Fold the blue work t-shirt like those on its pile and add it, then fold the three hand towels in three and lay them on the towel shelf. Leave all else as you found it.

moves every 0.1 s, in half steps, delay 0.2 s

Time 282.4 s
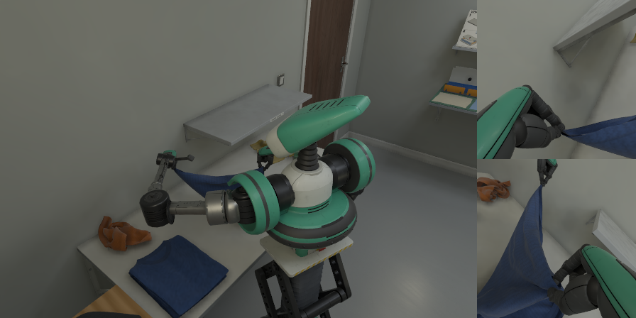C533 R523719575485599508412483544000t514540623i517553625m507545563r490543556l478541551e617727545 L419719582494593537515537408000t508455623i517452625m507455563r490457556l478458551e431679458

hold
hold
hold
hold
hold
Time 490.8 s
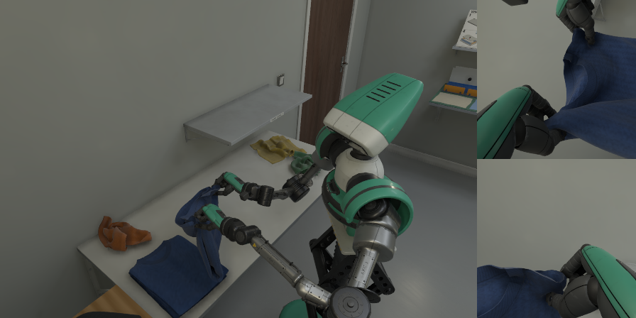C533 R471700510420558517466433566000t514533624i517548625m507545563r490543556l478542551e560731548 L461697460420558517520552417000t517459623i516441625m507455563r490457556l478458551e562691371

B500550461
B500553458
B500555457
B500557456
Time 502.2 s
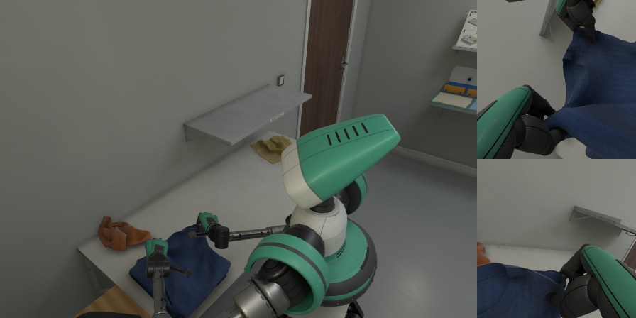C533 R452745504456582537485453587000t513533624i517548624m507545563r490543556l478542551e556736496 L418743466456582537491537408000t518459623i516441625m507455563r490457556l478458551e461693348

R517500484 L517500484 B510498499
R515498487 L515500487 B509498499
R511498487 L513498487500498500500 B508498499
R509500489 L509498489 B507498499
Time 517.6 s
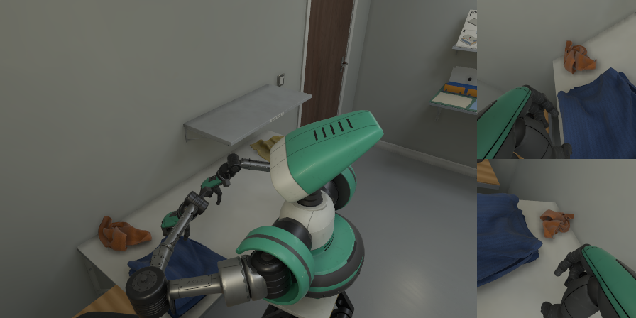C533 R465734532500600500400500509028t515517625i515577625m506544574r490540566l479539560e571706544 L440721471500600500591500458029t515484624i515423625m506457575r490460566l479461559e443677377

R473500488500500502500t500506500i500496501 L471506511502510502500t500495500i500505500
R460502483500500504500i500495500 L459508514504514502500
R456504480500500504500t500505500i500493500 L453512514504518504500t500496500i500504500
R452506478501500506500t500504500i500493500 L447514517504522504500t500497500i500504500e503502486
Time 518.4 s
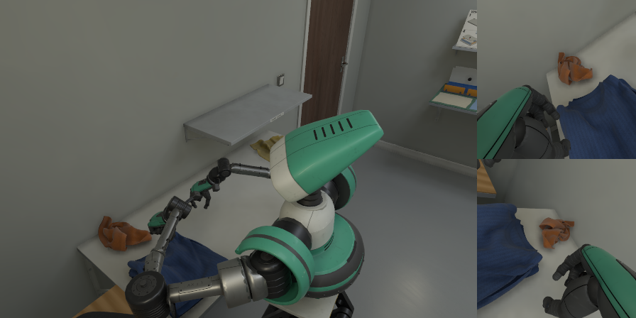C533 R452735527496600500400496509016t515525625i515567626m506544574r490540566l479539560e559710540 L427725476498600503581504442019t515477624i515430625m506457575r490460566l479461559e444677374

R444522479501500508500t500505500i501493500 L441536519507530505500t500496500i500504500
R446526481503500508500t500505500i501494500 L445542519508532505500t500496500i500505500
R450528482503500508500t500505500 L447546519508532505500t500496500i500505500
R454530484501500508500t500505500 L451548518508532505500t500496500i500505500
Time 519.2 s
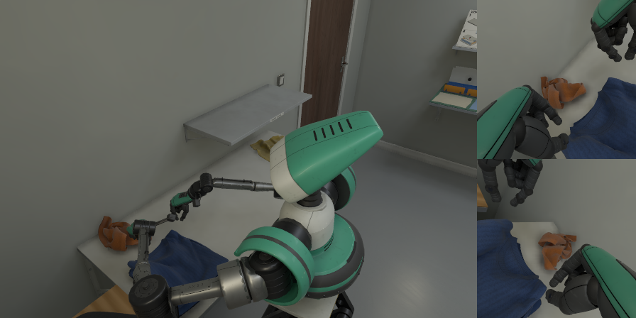C533 R430745519486599501401486508000t515537625i516555626m506544574r490540566l479539560e544716530 L404741485494599513549514414005t515469624i516440626m506457575r490460566l479461559e444684377

R478540502501500508500 L477554512507528505500t500496500
R482546504 L481556512504518504500t500498499i500503499
R486550505 L485558511t501492498i502509497m500500498r500499498l500500499e513532539
R488556505 L489560511t500499500i500502500m500500499r500499500l500501500
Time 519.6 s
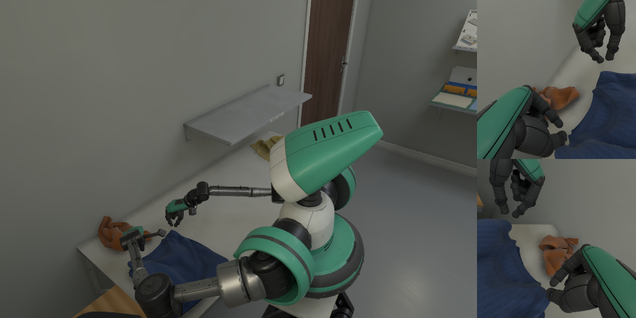C533 R424753519480598501402480508000t516538625i516556626m506544574r490540566l479539560e541718527 L398753488495598519529520406000t515464624i516444626m506457575r490460566l479461559e446691384

R490560505 L491560509500500502500t501494498i501505498m500500498r500500499l500500499
R492562503 L493558507t501494498i501505498m500500497r500500497l501500497
R494556505 L494552505t500501501i500496501m500500501r500500501l500500501
R494548503 L496548502i499496501
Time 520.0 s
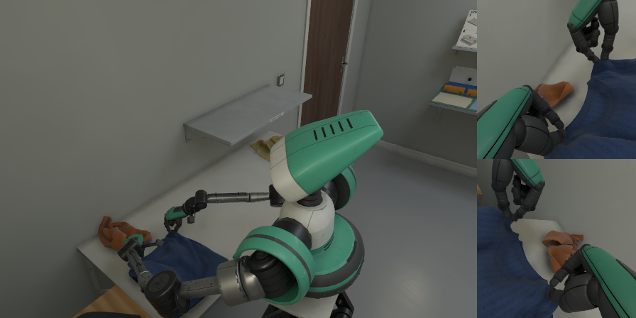C533 R421765520480598502402480508000t516538625i516556626m506544574r490540566l479539560e539719523 L395766490495598520526521406000t515461624i517448625m506457573r490459565l478461559e449699393

R496540504 L498540502r500500502l500500502
R503524506 L494522497
R509508511 L491508491
R511500513 L489500485
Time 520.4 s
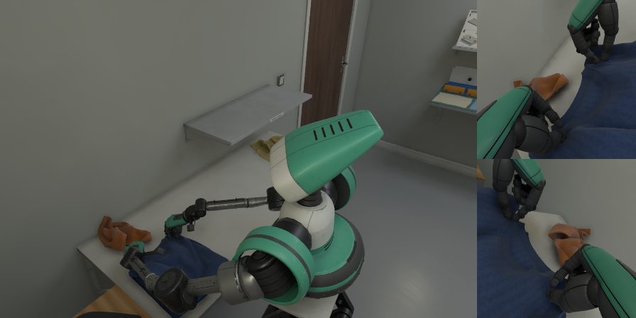C533 R419776521479598502402479508000t516538625i516556626m506544574r490540566l479539560e537721520 L394776491495598520526521406000t515462624i516445625m506457574r490460566l478461560e453704400

R511500515t499499500 L489500485
R514502517 L484500483
R514502519 L484500483
R516502519 L484500483
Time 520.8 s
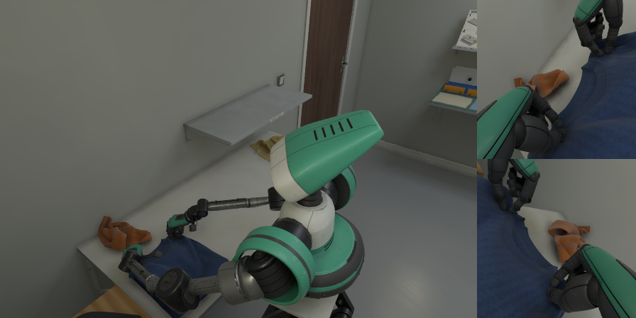C533 R421777524479598502403479508000t516539625i516556626m506544574r490540566l479539560e538721521 L392777488495598520526521406000t515462624i516445625m506457574r490460566l479461559e454705400

R516500519 L484500483
R516502519t498497500 L484500483t499501500
R514500517 L484500481
R511500515 L484500483
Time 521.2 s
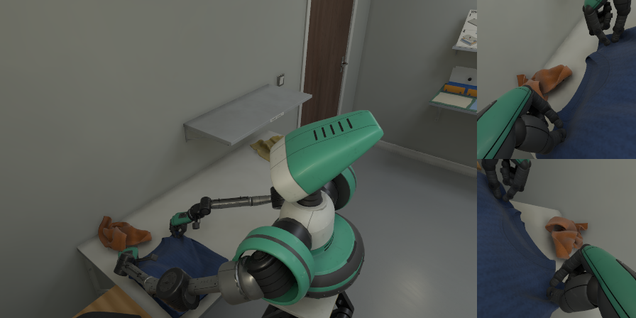C533 R424777527479598502403479508000t516539624i516556626m506544574r490540566l479539560e541721523 L389777485495598520526521406000t516461624i516445625m506457574r490460566l479461559e454705401

R512500517 L486502483
R511500515e509492513 L489500487
R511498513t501501500 L489496487
R509480509 L493480489
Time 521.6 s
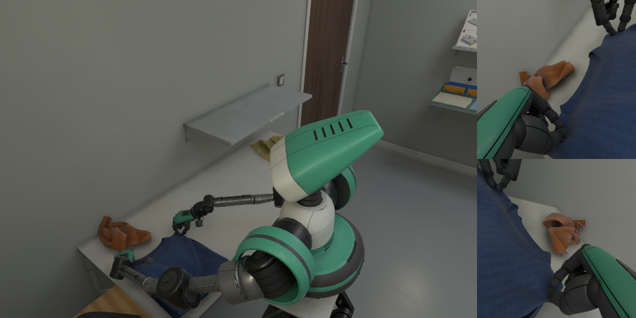C533 R427777531479598502403479508000t514537624i516556626m506544574r490540566l479539560e544721525 L386777482495598520526521406000t515461624i516445625m506457574r490460566l479461559e454704402

R510462503 L499464490
R510448499 L501450490e479480442
R510444499 L503444490e479472446
R510446501 L505448490
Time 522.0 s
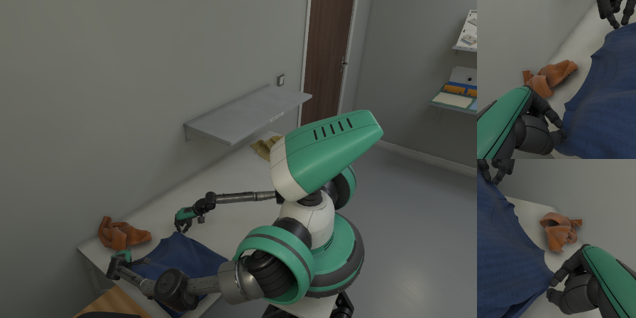C533 R429772533479598502403479508000t515538624i516556626m506544574r490540566l479539560e547719529 L384772479495598520526521406000t515462624i516445625m506457574r490460566l479461559e451702395

R508452501 L503454492
R506472501 L502472496
hold
hold
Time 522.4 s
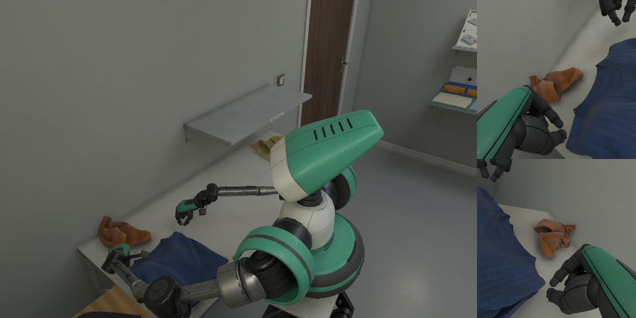C533 R431763533479598502403479508000t515538624i516556626m506544574r490540566l479539560e550717531 L385763477494598520526521406000t515462624i516445625m506457574r490460566l479461559e449698388

hold
hold
R500494498500498502500t500497500i499503499 L506490497500496500500t500503500i499496500
R500490500t500491500i499508499 L514482497500490500500t500509500i499491500
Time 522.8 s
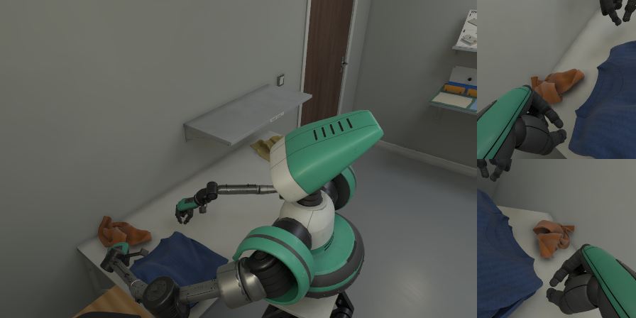C533 R431762533479598502403479508000t515538624i516556626m506544574r490540566l479539560e550717532 L385762477495598520526521406000t515462624i516445625m506457574r490460566l479461559e448698387

R500486500500498502500t500486500i499514500 L520476494500484500500t500514500i499486500
R500484500500498504500t500483500i499517500 L524474494500482500500t500516500i499484500
R500480500500496504500t500486500i499514500 L526470494500478500500
R502480500498496504500i500508500 L528468494498476498500
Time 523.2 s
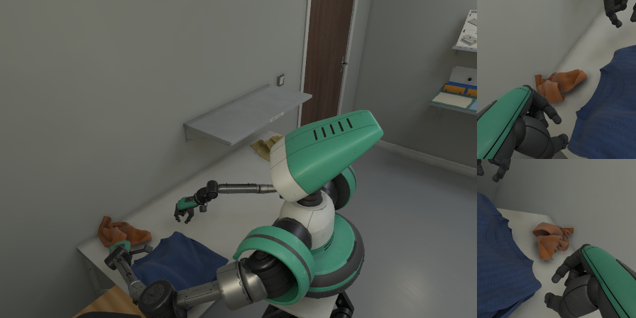C533 R431760533478598502403478507012t515528624i515566625m506544574r490540566l479539560e550717532 L388758476493598519533521408012t515472624i515435625m506457574r490460566l479461559e447695382

R500476500498496504500 L532464493500474498500
R500478500500496504500 L534462493500474498500
R500474500501496506500 L535460491500472498500e501480470
R500474500501496506500 L535458491500470498500
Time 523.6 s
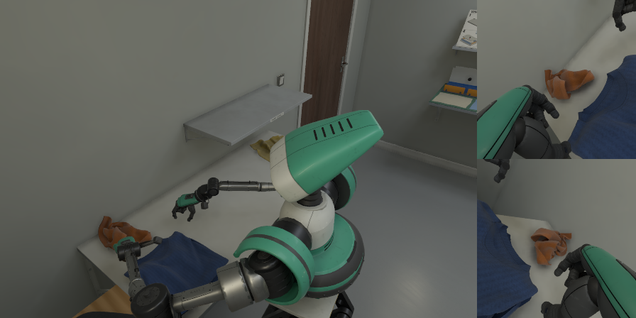C533 R431755533475597500403475504028t515517624i515576625m506544574r490540566l479539560e551716534 L394751475490598518549520415025t514481624i515426625m506457574r490460566l479461559e446688373

R500474500501494506500 L537456491500468498500
R500474500498494504500 L537454491498466498500
R498472500499494506500 L537452493498466500500
R498470500501494506500 L537454491498466500500
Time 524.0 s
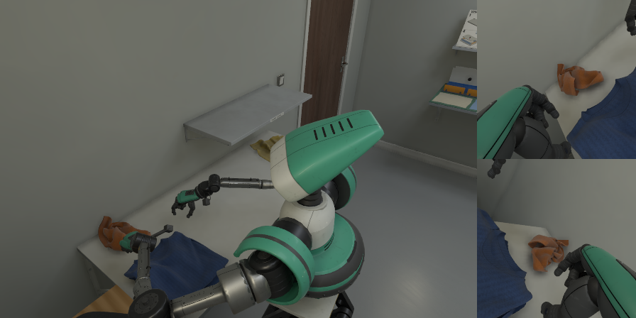C533 R431750533471596500404471501029t515517624i515576625m506544574r490540566l479539560e552714535 L401743473487598515566520428025t514481624i515426625m506457574r490460566l479461559e447685367

R500470500501494506500 L539454490500466498500
R500470500499496506500 L539454490500468498500
R498470500499496506500 L539454492498468498500
R498472500501494506500 L539456492498468498500e490484525
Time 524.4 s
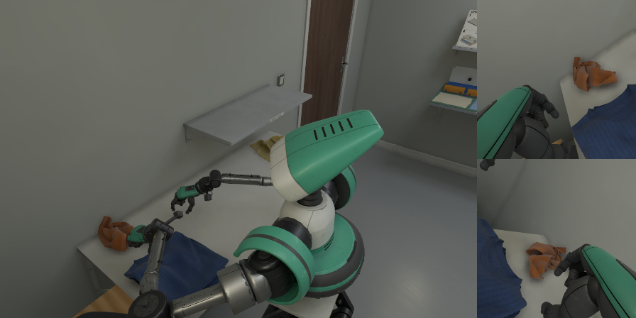C533 R431744533467594498406467497029t515517624i515576625m506544574r490540566l479539560e553713537 L409733470484598512582520446025t514481624i515426625m506457574r490460566l479461559e447684366

R500472500501494506500 L537456493498468498500e490484525
R500474500500496504500 L536458493498470498500
R500474500498496504500 L536458493498470498500
R500478500498496504500 L534462493498472498500
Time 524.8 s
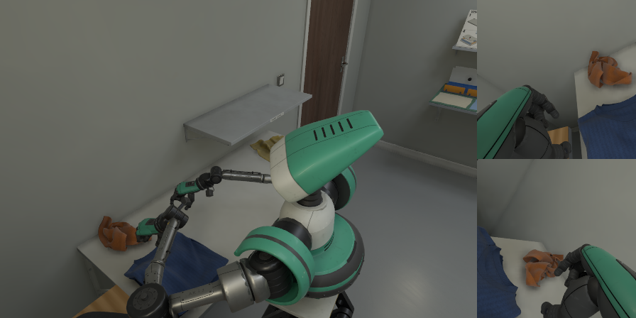C533 R430738533463593497407463494029t515517624i515576625m506544574r490540566l479539560e554711538 L417723468482598508592519466025t514481624i515426625m506457574r490460566l479461559e445682369

R500478500500496504500 L532464493498474498500
R498478500500496504500 L530466493498476498500
R498480500500496504500 L526470494498478498500
R500482502500496504500 L522472496498480498500
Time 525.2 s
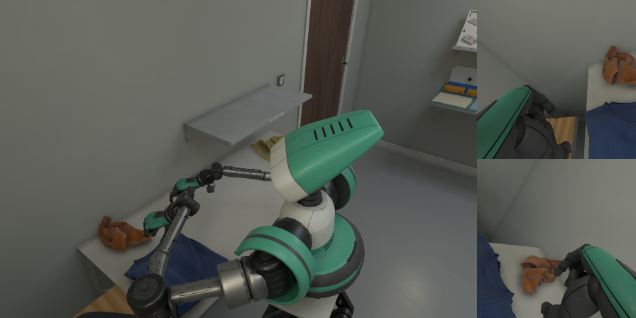C533 R430733533461592496409461491029t515517624i515576625m506544574r490540566l479539560e555710539 L423715466482598504597519485025t514481624i515426625m506457574r490460566l479461559e444681375

R500484500 L520476496498484498500
R500488500500498502500 L516480497498486498500
R500494498498498502500 L510490497
hold
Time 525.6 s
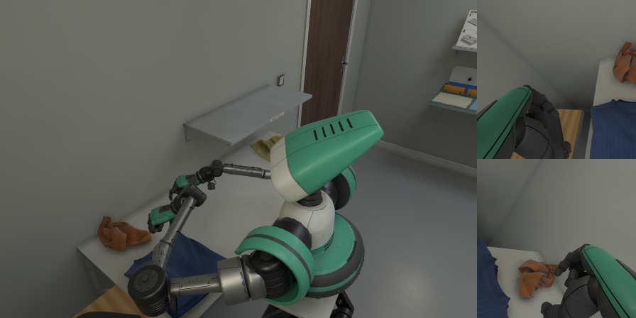C533 R430730533459591495410458489029t515517624i515576625m506544574r490540566l479539560e555709540 L428710465482598501598518498025t514481624i515426625m506457574r490460566l479461559e443679381

R500500500
hold
R500500500
R500508500e500508500 L500508502e500522504
R500522500e500526498 L500522502e503556508
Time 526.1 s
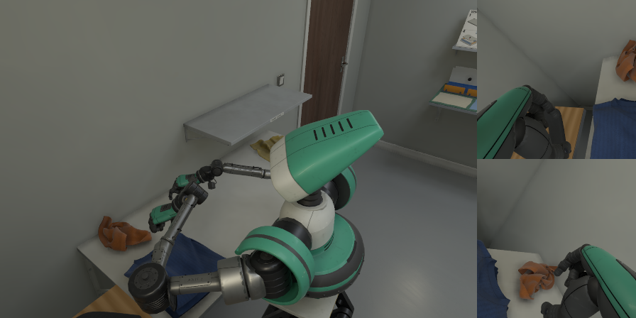C533 R430729533458591494410458489029t515517624i515576625m506544574r490540566l479539560e555709540 L428709465483599500599517500025t514481624i515426625m506457574r490460566l479461559e443679382

R500540500e498548496 L500540500e505586512
R500552500e498558496 L498550500e505592510
R500556500e500560496 L498556500e501572506
R500548500e498554498 L500548500e494546503
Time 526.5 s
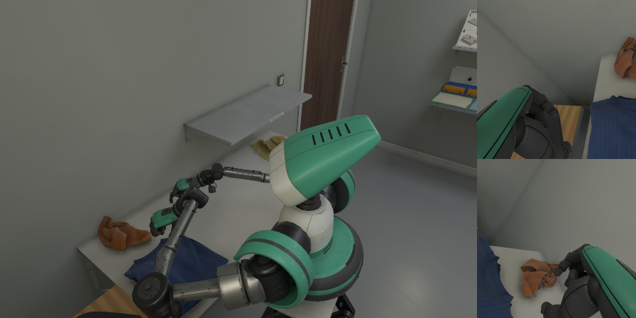C533 R430735533458591494410458489029t515517624i515576625m506544574r490540566l479539560e555714539 L429715465483599500599517500025t514481624i515426625m506457574r490460566l479461559e444689383

R500542500e498550500 L502540500e490534501
R500538500e496548502 L502538500e490532503
R500538500500500498500e498548502 L500538500e488530503
R500540500e498550502 L498540498e488530501
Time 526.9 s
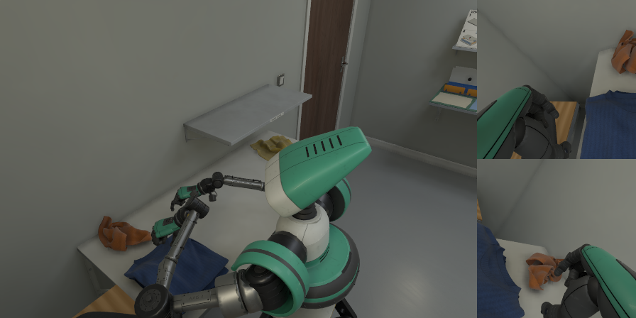C533 R430746533458591494410458489029t515517624i515576625m506544574r490540566l479539560e555726539 L429726465483599500599517500025t514481624i515426625m506457574r490460566l479461559e443701384

R500540500500500500500e498550504 L500540498e488530501
R500540498e500552504 L500540500e486530503
R500536500e498552504 L502536500e486528503
R502526500e496550504 L502528500e486526505
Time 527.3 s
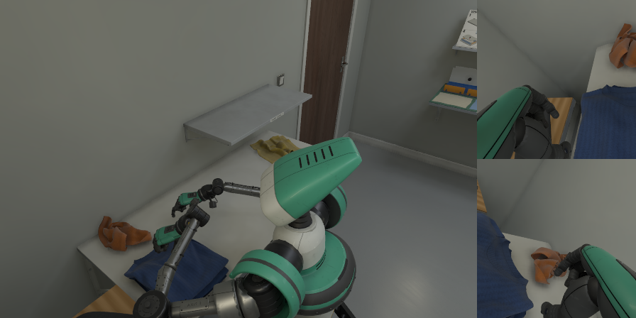C533 R430755533459591494410458489029t515517624i515576625m506544574r490540566l479539560e554736540 L428734465483599500599517500025t514481624i515426625m506457574r490460566l479461559e441708384

Re498532502 Le490514503
hold
R500494500500500502500
L502502498
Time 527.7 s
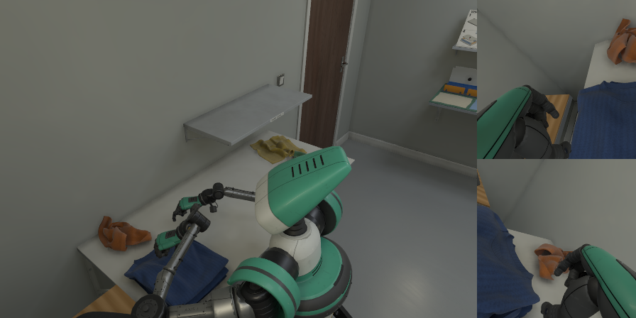C533 R430759533458591494410458489029t515517624i515576625m506544574r490540566l479539560e553746540 L428739465483598500598517500025t514481624i515426625m506457574r490460566l479461559e438713385

hold
hold
B503498501
B511493504
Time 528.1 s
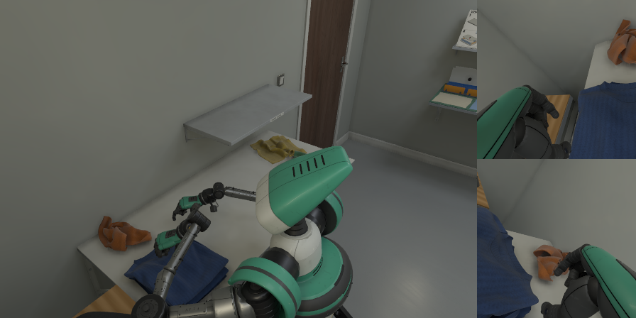C533 R430759533458591494410458489029t515517624i515576625m506544574r490540566l479539560e554746540 L429739465483598500598517500025t514481624i515426625m506457574r490460566l479461559e438712385

B520486509
B527481512
B529479512
B526482510
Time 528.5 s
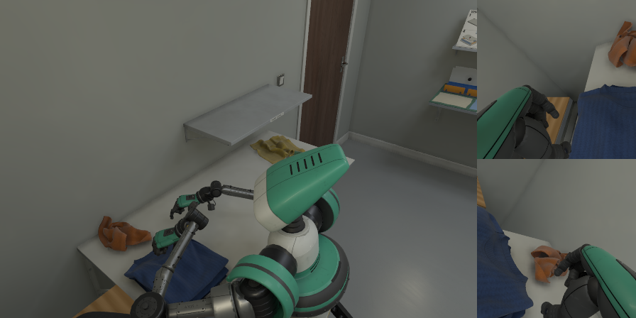C533 R426758536458590494410457487029t515517624i515576625m506544574r490540566l479539560e550746545 L426739468483598500598517502025t514481624i515426625m506457574r490460566l479461559e437712388

B518487507
B508495504
hold
hold
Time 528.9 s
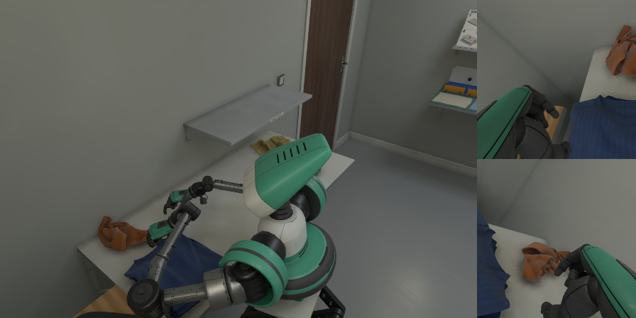C533 R417760545459591492411458485029t515517624i515576625m506544574r490540566l479539560e541746556 L419739478483599499598517504025t514481624i515426625m506457574r490460566l479461559e432712396

hold
hold
hold
hold
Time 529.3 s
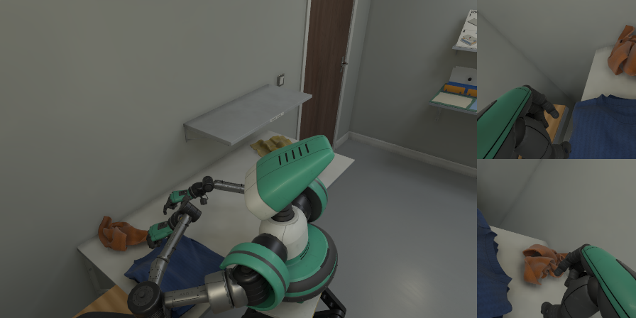C533 R418759543458591493411458485029t515517624i515576625m506544574r490540566l479539560e541746556 L419739476483598499598517504025t514481624i515426625m506457574r490460566l479461559e432712396

hold
hold
hold
hold
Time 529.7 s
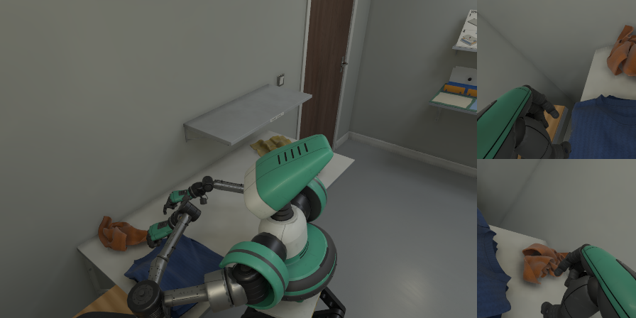C533 R418759544458591492411458485029t515517624i515576625m506544574r490540566l479539560e541746557 L419739476483599499598517504025t514481624i515426625m506457574r490460566l479461559e432712396

R484514501500496502500t500501500i500499500
R468530501499492506500t500508499i500493499m500500499r500500499l500500499
R454546498497488508500t500503500i500498500m499500500r500500501l500500499
R446556499497486508500t500505500i500496500r499500500
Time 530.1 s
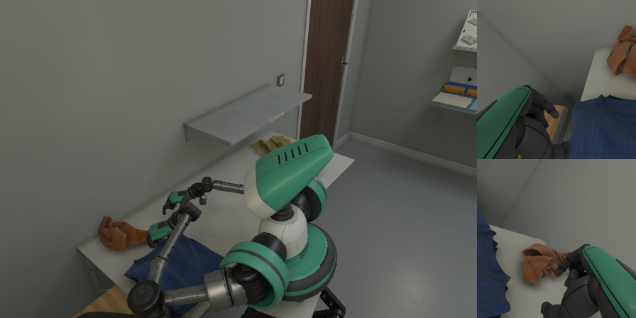C533 R415761544457590492411457483028t515517624i515576625m506544574r490540566l479539560e540746556 L419739476483599499598517504025t514481624i515426625m506457574r490460566l479461559e432712396

R442558501499484510500t501514498i501487498m500500498r500500498l500500498
R442558501499484510500t500502500i500497500m501500500r500500499l500500501
R450550500499488510500t500497501i500503501m500500501r500500501
R460538500499490508500i499507501
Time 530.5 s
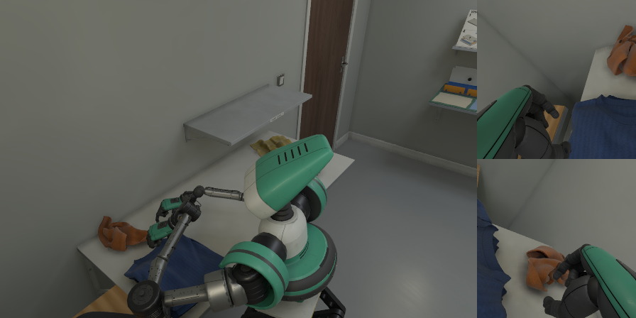C533 R404772544453587485417451475012t515528623i516566624m506544573r490540565l479539558e531747551 L419739476483599499598517504025t514481624i515426625m506457574r490460566l479461559e432712396

R478522500r500500501
R494506501500498502500
R502500500
hold
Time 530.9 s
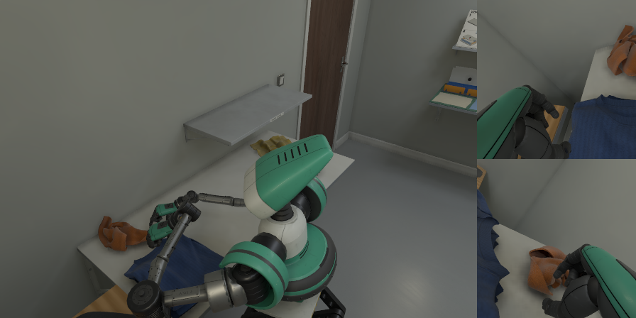C533 R396779544450585482420447471021t515522625i515572625m506544574r490540566l478539560e521747545 L419739476483599499598517504025t514481624i515426625m506457574r490460566l479461559e432712396

R500502500t500498500i500502500
R498506500502500498500t500497500
R494514497501500494500i500502500
R492518495503500492500
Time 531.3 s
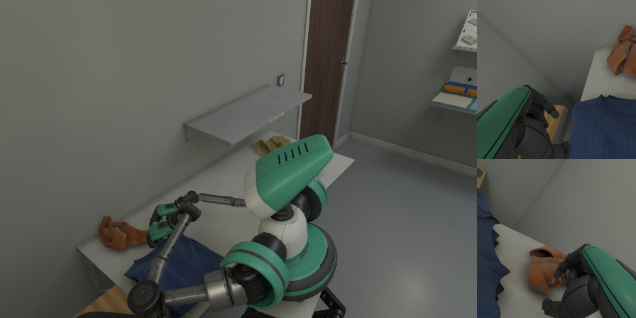C533 R397779544450585482420447471022t515521625i515573625m506544574r490540566l478539560e521748544 L419739476483599499598517504025t514481624i515426625m506457574r490460566l479461559e432712396

R487522493503500492500
R483520493503500492500
R481520492503500492500
R479516490502500496500
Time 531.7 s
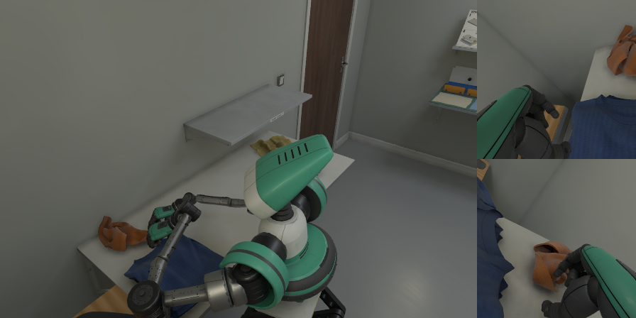C533 R395783543455588483418452470025t515519625i515574625m506544574r490540566l478539560e517746543 L419739476483599499598517504025t514481624i515426625m506457574r490460566l479461559e432713396

R479514488
R479508490
R481506492
R490504495
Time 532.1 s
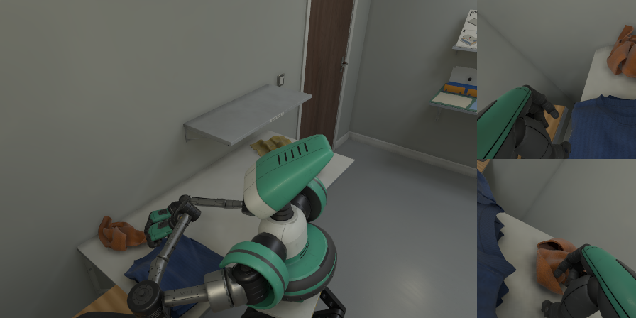C533 R390787541457589484416454469025t515519625i515574625m506544574r490540566l478539560e511744540 L419739476483599499598517504025t514481624i515426625m506457574r490460566l479461559e432713396

hold
R500504500t500499500
hold
Rt500503500i500498500
Rt500505500i500496500
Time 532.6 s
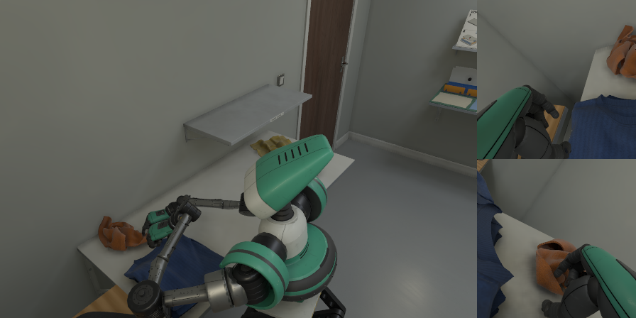C533 R388787540457589484416455469024t515520624i515574625m506544574r490540566l478539560e508742538 L419739476483599499598517504025t514481624i515426625m506457574r490460566l479461559e432713396

R498504498i500496500
Rt500504500i500496500
Rt500504500i500496500
Rt500504500i500496500
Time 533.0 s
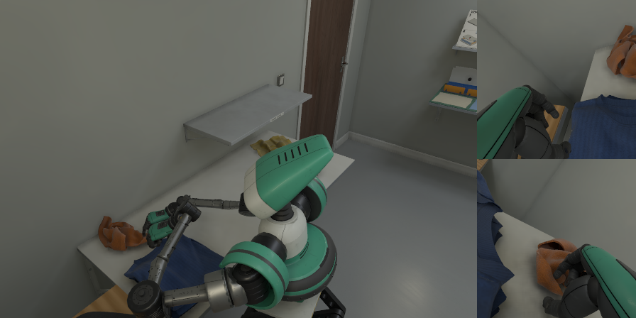C533 R388787540457589484416455469017t515525624i515571625m506544574r490540566l478539560e508742537 L419739476483599499598517504025t514481624i515426625m506457574r490460566l479461559e432713396

Rt500504500i500496500
Rt500504500i500496500
Rt500504500i500496500
Rt500504500i500495500
